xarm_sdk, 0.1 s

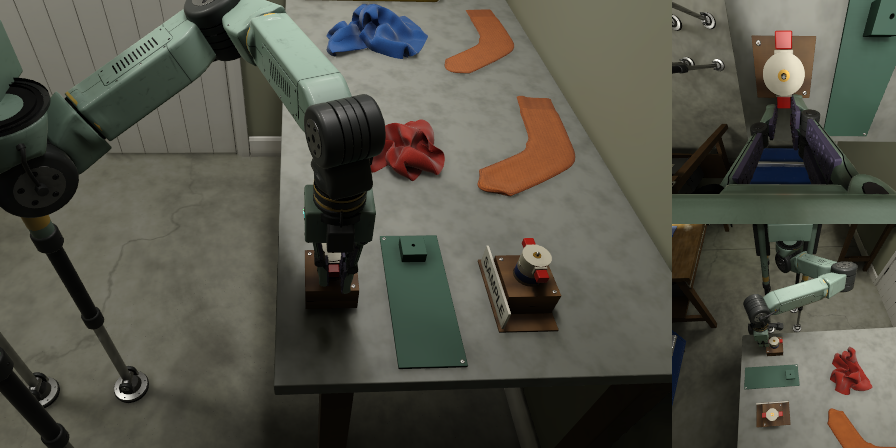R 665 -145 96, 0 0 -100, 100 0 0, 17. Base. Camera 621 -600 683, 6 68 -73, 100 -5 4
arm.set_servo_cartesian([665.2, -144.9, 96.1, -179.8, -0.1, 90.2])
arm.set_gripper_position(120)
base.move(0.0, 0.0, 0.0)

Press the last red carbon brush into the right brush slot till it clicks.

arm.set_servo_cartesian([665.0, -145.4, 96.9, -179.8, 0.1, 90.2])
arm.set_gripper_position(184)
base.move(0.0, -0.1, 0.0)
